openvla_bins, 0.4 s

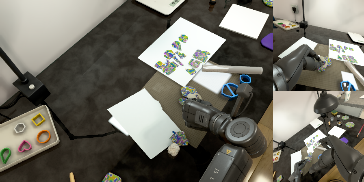R 361 -149 531, -71 51 49, 0 -69 72, 96, tips 15 -12 123, 21 106 124, 4 106 125, -13 107 122, -28 104 102. L 183 32 730, 21 -21 95, 97 15 -18, 0, tips 15 -39 125, 17 -53 126, 6 -44 70, -10 -41 63, -21 -39 57. Camera 713, -8 -53 -85

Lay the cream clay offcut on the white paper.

128 128 128 128 128 128 255 128 128 128 128 128 128 128 128 128 128 128 128 128 128 128 85 134 122 128 122 117 0 128 128 128 128 128 128 128 128 128 128 128 128 128 128 128
